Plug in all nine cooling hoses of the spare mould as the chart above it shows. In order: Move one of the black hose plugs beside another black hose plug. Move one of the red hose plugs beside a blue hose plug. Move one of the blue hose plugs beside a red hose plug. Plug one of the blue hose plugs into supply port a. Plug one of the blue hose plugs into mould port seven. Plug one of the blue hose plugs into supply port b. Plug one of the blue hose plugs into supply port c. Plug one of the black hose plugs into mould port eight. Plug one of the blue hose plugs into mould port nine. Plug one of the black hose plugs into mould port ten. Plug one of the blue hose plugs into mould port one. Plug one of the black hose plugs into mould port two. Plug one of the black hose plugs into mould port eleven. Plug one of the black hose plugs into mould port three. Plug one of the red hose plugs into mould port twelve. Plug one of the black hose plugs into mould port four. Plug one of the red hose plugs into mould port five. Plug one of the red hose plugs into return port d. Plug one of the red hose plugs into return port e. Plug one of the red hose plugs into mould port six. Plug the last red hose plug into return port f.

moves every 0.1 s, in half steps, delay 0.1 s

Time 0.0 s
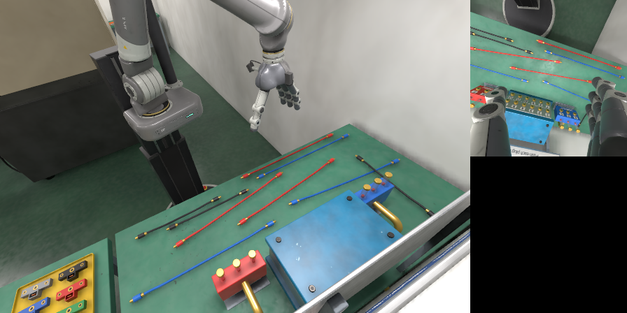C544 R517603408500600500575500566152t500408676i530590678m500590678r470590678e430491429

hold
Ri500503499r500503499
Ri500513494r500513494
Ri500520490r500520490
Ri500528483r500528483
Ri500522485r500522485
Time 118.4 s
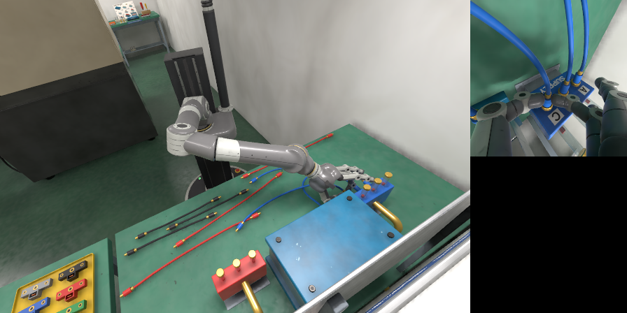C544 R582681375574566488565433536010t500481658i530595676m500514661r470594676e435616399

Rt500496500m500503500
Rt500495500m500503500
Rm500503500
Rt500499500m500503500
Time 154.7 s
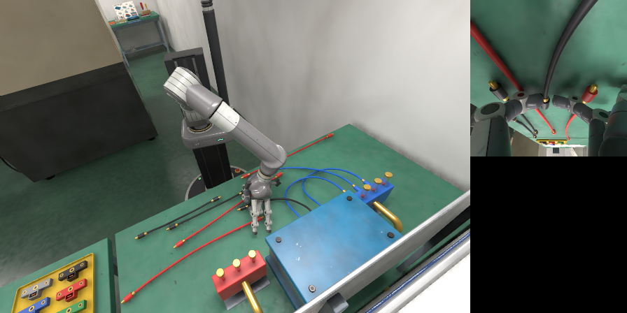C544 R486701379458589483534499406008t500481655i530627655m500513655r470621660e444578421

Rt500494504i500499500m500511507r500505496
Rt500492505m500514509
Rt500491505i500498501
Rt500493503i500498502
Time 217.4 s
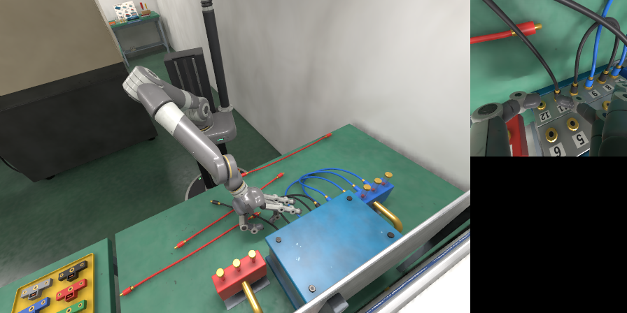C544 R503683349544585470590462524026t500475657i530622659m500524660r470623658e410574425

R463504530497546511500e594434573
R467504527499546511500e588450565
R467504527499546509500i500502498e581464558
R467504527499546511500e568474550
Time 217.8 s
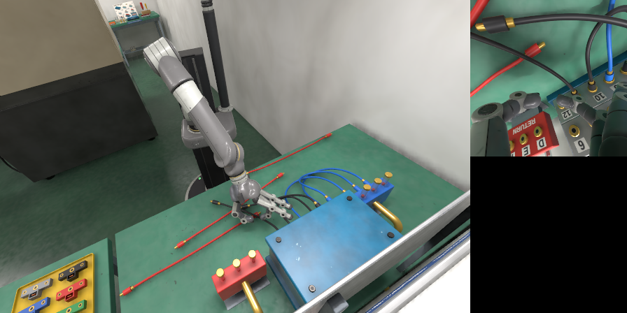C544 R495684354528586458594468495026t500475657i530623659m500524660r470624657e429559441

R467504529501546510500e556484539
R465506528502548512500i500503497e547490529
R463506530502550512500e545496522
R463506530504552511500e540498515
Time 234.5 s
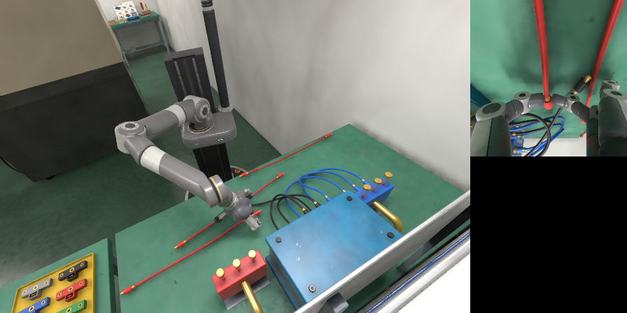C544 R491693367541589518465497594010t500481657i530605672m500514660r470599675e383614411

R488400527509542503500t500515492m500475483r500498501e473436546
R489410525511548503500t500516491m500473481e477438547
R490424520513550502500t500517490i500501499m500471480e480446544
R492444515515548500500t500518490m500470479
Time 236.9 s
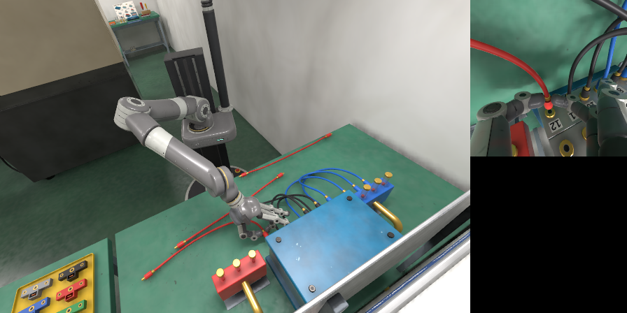C544 R501690345549584475586458528009t500482658i530603674m500514661r470597676e394594415

Rt500508496i500503498m500484490r500496501
R501500497i500504497r500498501
R504496486502494499500i500504497
R507494477503488501500i500505497r500502499
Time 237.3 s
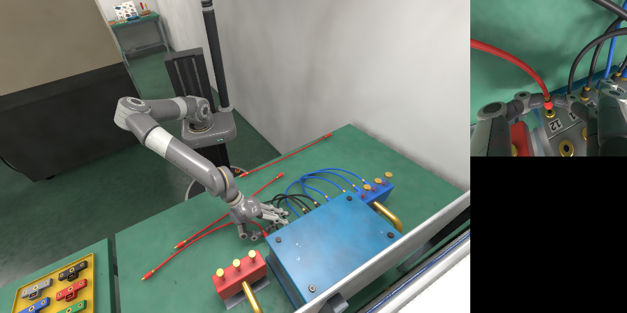C544 R501690344549584475586458528010t500481658i530602674m500514661r470592678e394594415

R506500473502482499500t500509495m500482488
R503504478500478500500t500511494i500506496m500480486
R503504484500484500500t500513493m500477484
R508498491t500515492m500475482
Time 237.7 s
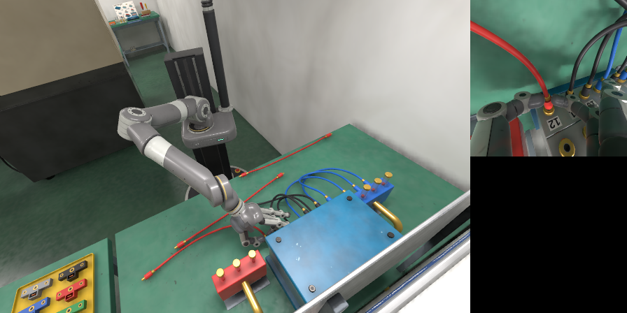C544 R503690340551584482583458537010t500481658i530605672m500514661r470594677e393603411

R509498495t500517490m500473480
Rt500518489m500470478
hold
hold
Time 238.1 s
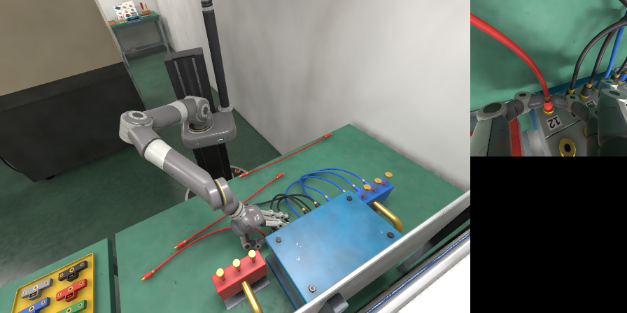C544 R503690338552584484581458541009t500481658i530603673m500514661r470594677e394605410

R505498496500498500500
R507498496503496501500
R508498493503496501500
R510498493500496500500
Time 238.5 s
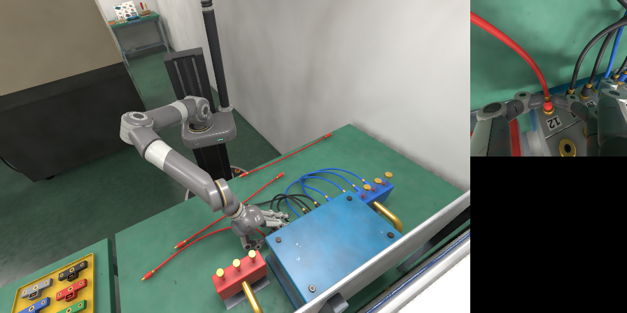C544 R503690338551585486581458541009t500481658i530603673m500514661r470594677e395606409

R510498493
R510498493500498500500
hold
hold
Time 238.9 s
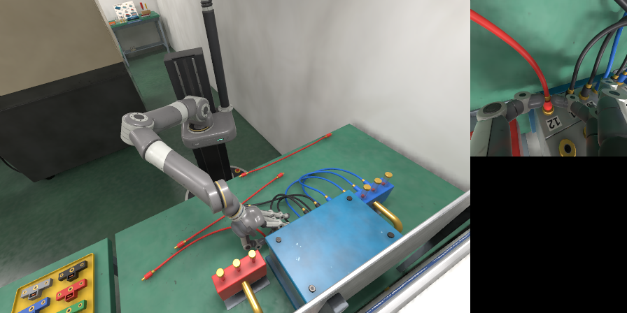C544 R503690338551585488580458542009t500481658i530603673m500514661r470594677e395606409

R508498498t500519488m500471479
R507498502t500514491i500504498m500477485
Rt500505498i500501499m500491496
Rt500499500i500499500m500501500
Rt500498500i500499501m500502500
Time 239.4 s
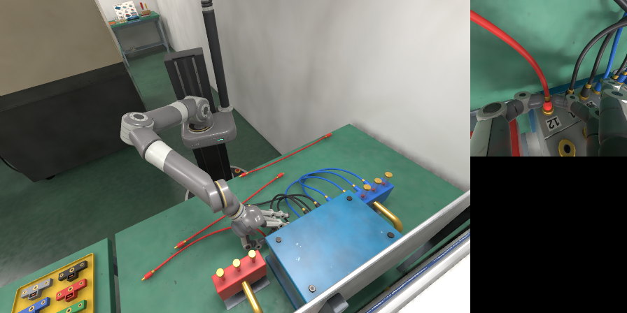C544 R503690338551585487580458542009t500481658i530605673m500513661r470594677e395606409

R504500501t500497500i500496502m500504500
Rt500496500m500504500
Rt500495500i500511493m500506500r500515492
Ri500516489m500504499r500517491
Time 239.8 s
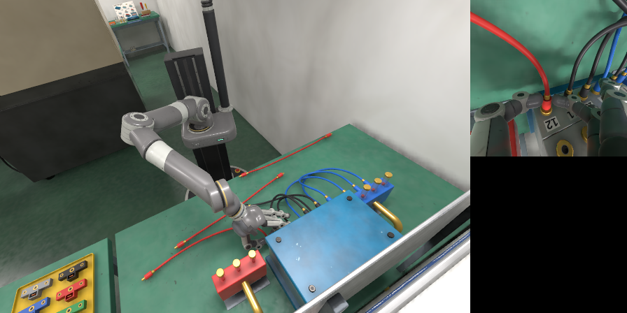C544 R504690339551585488580458543016t500478658i530600675m500517661r470594677e395606409

Rt500500499i500518487r500520488
Rt500502500i500513490r500514491
Ri500509492r500515489
Ri500505496r500516488
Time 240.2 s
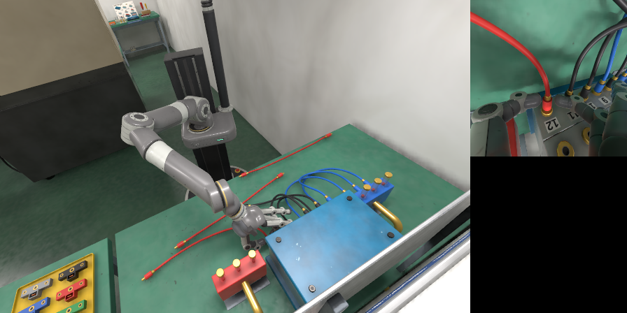C544 R504690339551585488580458543022t500476658i530619662m500520660r470609669e395606409

Rr500517486
Ri500502499r500513488
Rr500504496
R500500500498502501500r500502498
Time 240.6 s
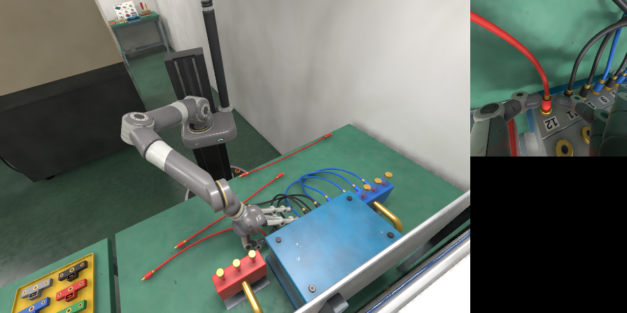C544 R504690339551585487580458543021t500477658i530625657m500521660r470625657e395606409

R497500505492508496500i500501499r500500499
R497500509487512493500r500499500e474484519
R496500508490508495500r500501499e481490512
Ri500502498r500504496
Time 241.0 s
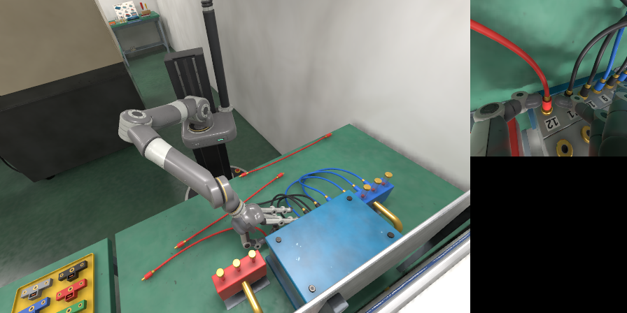C544 R504690339552583482581458541021t500477658i530623658m500521660r470624658e393604411

R500500500
Rt500504500m500496500r500503498
Rt500505500i500502498m500495500
Rt500505500m500495500
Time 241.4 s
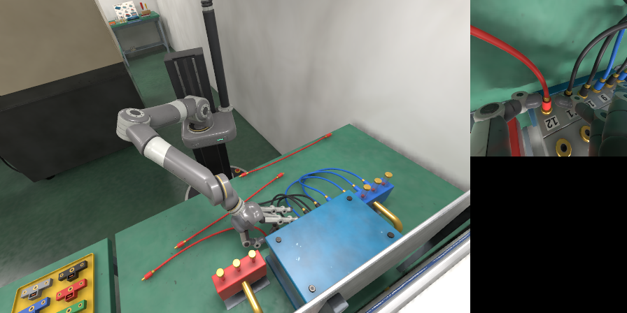C544 R504690340553582478581458541019t500477658i530623659m500520660r470623659e392603412

Rt500499500m500495500
Rm500495500
Rm500495500
Rm500495500
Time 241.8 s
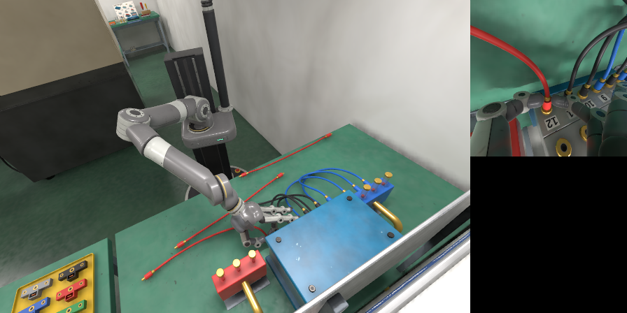C544 R504690340553582478581458541011t500479658i530622659m500514660r470624657e392603412

Rt500501500m500499500
Rt500508496i500501499m500490494r500497503
Rt500515492i500497502m500480486r500493506
Rt500520488i500493505m500473479r500493506
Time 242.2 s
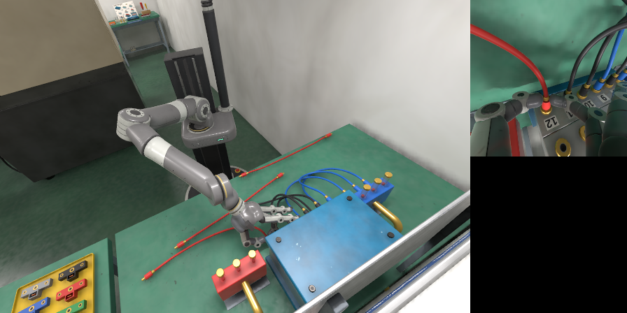C544 R504690340553582479581458541010t500478659i530622659m500511661r470624657e392603412

Ri500492506r500492506
Rt500521487i500495504m500471479r500492506
Ri500498501r500492506
Rr500492505
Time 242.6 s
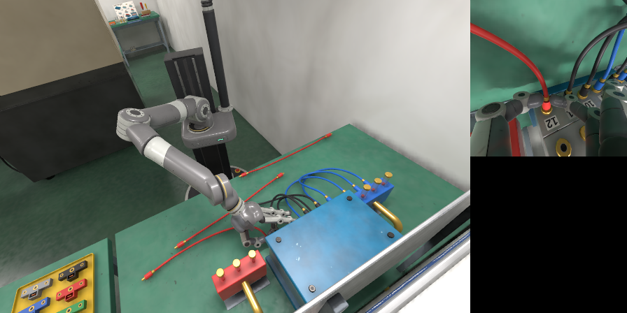C544 R504690340553582478581458541009t500479659i530609670m500512661r470615665e392603412

R502500499502500499500i500499500r500492505
R504498492508490504500i500495503r500492505
R507496487513482507500i500493504r500492505
R510496484508482504500t500521486i500493504r500492504
